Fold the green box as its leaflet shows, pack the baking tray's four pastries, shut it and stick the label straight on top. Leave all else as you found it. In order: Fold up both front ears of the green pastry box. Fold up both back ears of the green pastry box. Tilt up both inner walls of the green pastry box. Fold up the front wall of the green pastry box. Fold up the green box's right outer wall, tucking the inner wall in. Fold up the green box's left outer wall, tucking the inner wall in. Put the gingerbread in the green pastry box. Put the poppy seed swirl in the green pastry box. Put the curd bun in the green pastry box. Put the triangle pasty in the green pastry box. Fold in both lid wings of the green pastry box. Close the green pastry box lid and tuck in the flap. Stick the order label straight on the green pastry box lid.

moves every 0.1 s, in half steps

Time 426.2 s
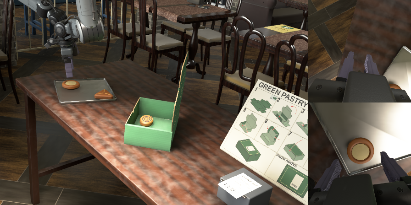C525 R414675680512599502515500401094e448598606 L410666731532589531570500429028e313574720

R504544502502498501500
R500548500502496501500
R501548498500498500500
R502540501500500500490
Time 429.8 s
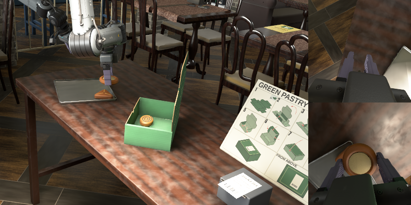C525 R466666642512599500501500400076e451598563 L410666731532589531570500429028e313574720

R585500440500508500500e505490465
R585500440500508500500e506490472
R584500442500508500500e514488474
R586500438498508499500e521486474
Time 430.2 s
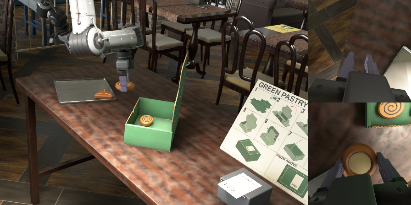C525 R485666629512599500495500400076e453596555 L410666731532589531570500429028e313574720

R585500440498510499500e525484474
R585500440500508500500e530482472
R583500439500508500500e533480471
R583500439500508500500
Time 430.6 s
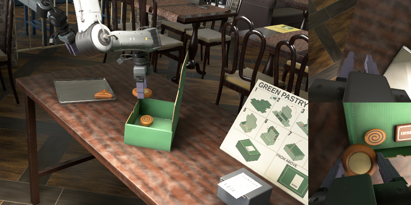C525 R504666615512599499488500401076e459592549 L410666731532589531570500429028e313574720

R585500440500508500500
R585498440498508499500
R581498443498506499500
R567500454500504500500
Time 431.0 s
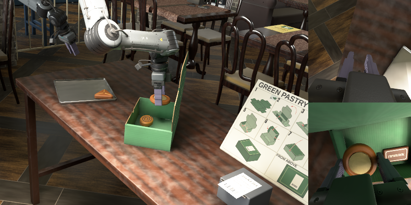C525 R523666602512599498483500401076e467587545 L410666731532589531570500429028e313574720

R549500465501504498500
R524500482
hold
hold
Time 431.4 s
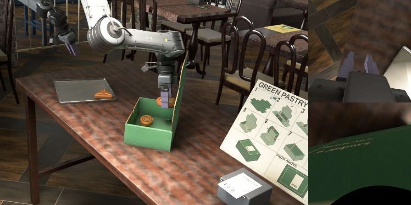C525 R527666599512599498482500402076e469585543 L410666731532589531570500429028e313574720

hold
hold
R500518500
R502540501
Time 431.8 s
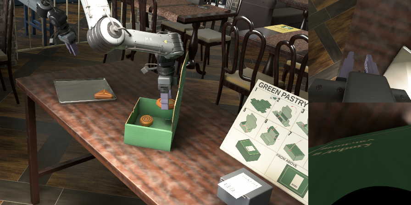C525 R527669599512599498482500402076e469585544 L410666731532589531570500429028e313574720

R499556502
R499566502
R500570500500500500500
R502564501
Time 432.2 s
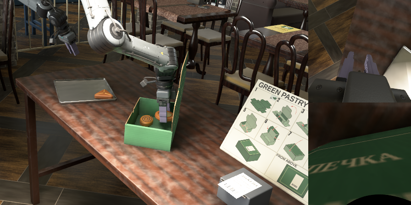C525 R527684599512599498482500402076e469587546 L410666731532589531570500429028e313574720

R502546501
R500530500
R500522500
R498518499500500500515
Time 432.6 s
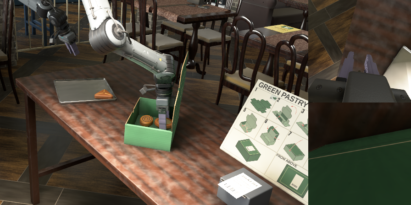C525 R527691599512599498482500402076e470588549 L410666731532589531570500429028e313574720

R500510500
hold
hold
hold
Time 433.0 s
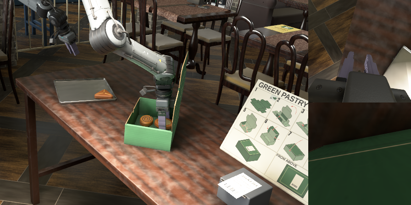C525 R527691599512599498482500402091e470588549 L410666731532589531570500429028e313574720

hold
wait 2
R500478500e503492488
R500454500
R501432498
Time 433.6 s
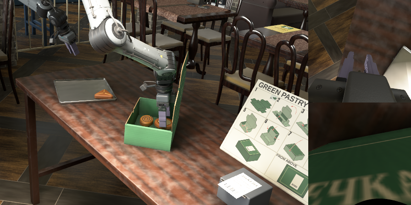C525 R527684599512599498482500402091e470587547 L410666731532589531570500429028e313574720

R497420503
R483422514
R466436531500498500500
R445464547499494502500e483514514
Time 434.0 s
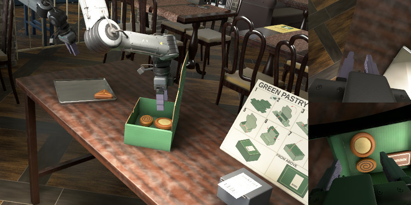C525 R522669604513599498483500401091e467587545 L410666731532589531570500429028e313574720

R428490561499494502500e479520521
R422500570500494500500
R419502571500492500500
R420500569500492500500
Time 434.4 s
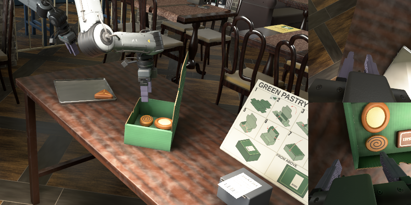C525 R505668619512599499489500401091e461592550 L410666731532589531570500429028e313574720

R420500569500492500500
R421500567499492502500e478518534
R423500568501492503500e482516534
R424500569502492501500
